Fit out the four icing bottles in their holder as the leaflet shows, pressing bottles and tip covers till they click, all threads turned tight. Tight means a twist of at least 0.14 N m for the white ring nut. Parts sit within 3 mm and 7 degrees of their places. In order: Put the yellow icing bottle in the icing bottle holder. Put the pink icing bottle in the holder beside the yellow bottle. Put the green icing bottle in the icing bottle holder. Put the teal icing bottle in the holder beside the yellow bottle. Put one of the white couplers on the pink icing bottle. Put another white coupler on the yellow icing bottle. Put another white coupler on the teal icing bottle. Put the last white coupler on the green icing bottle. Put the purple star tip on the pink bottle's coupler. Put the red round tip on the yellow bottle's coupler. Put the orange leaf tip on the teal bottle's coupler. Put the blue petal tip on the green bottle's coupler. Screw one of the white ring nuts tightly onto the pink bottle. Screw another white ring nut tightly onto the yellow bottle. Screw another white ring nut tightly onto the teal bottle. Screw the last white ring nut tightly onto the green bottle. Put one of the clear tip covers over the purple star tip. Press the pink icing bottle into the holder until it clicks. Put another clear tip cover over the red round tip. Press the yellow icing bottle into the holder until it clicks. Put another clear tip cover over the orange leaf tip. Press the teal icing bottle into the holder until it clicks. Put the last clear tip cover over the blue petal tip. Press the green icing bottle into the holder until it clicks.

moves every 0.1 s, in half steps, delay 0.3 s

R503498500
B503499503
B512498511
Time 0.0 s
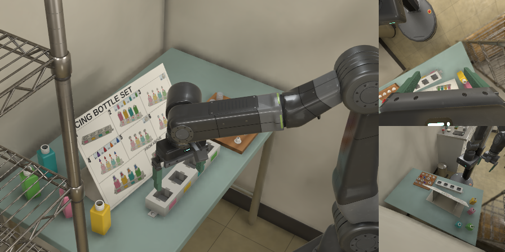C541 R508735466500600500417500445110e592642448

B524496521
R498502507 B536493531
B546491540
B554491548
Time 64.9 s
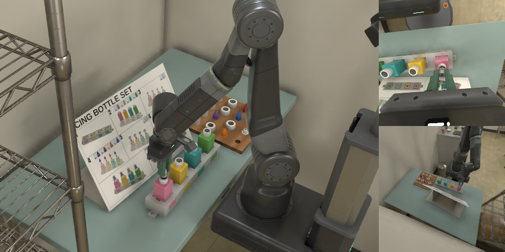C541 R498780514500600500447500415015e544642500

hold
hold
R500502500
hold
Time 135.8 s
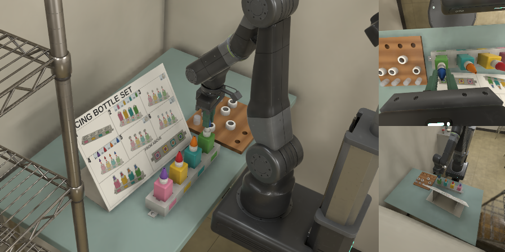C541 R531776567500600500451500413019e555641521

R499502501
hold
hold
hold
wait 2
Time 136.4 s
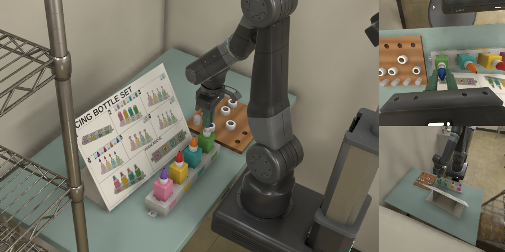C541 R531777568500600500451500413019e554641521

hold
R501504499
R503512500
R503518500
R501522499
R500518497
R499512499
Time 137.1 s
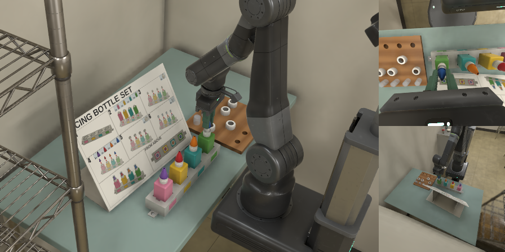C541 R532779568500600500451500413019e553642523

R500506500
hold
hold
R501502499500500500513
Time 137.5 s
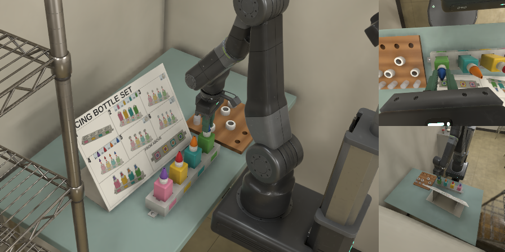C541 R531782568500600500451500413019e550643525

hold
hold
hold
hold
hold
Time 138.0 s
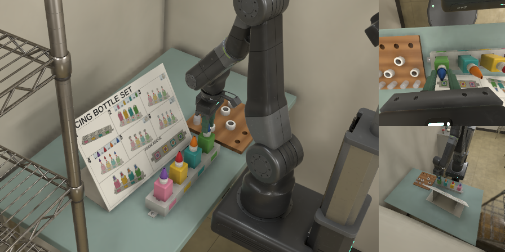C541 R532782568500600500451500413032e550643526

hold
R500488500
R500476500
R501462499
R501454499501496499515
R502452509501480499500
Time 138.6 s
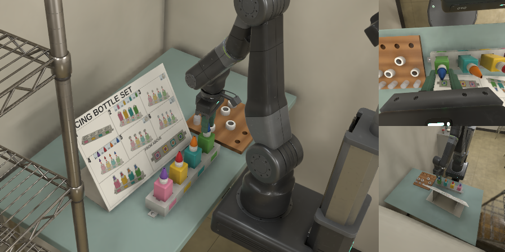C541 R531780568500600500451500413032e552642524

R503460521500460500500
R506480540500436500500
R508498557500416500500
R511518563499408499500
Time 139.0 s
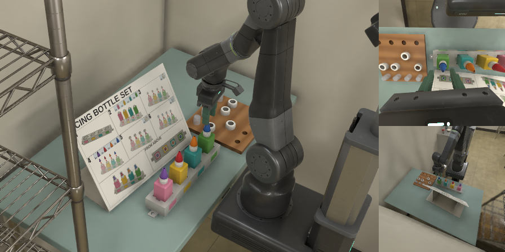C541 R532770570500600500465500406047e559640517

R511532563500406500500
R511540557500406500500
R510546553501406499500
R509552549503406500500
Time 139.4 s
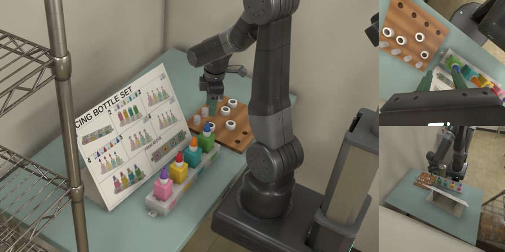C541 R534773583500600499529500404047e554643528

R508556542501406501500
R508558533501406501500
R506556524501410499500
R503546519501426499500
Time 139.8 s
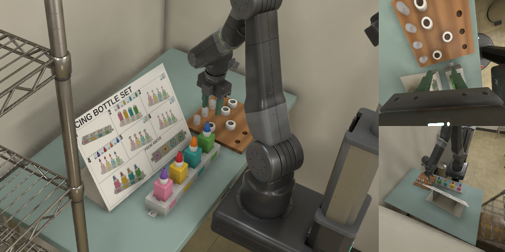C541 R536784594500600499584500446047e548649543

R502538511501446501500
R502526506501470501500
R501516501
R501508499
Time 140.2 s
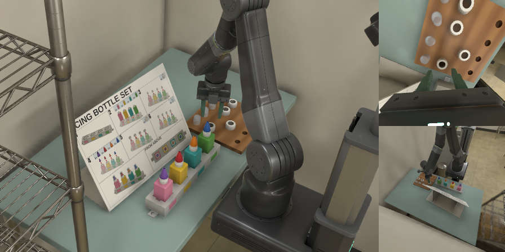C541 R537795598500600499600500498047e544656554

hold
hold
hold
hold
